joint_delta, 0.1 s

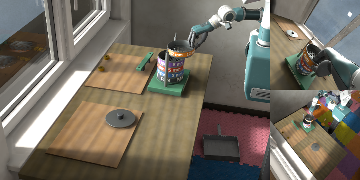R joints 90 115 -80 141 95 -44 4, 360 -283 216, 25 11 -96, 88 39 27, 0, tips 15 39 123, 24 51 125, 6 50 125, -10 43 56, -22 42 51. Torso joints 651. Base. Camera 190 1451 1052, 22 -81 -54, -96 -27 0

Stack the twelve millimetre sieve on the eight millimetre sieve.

R484449507472469489530501t504536479i495482491m497478484r500500500l501499501 B500500500
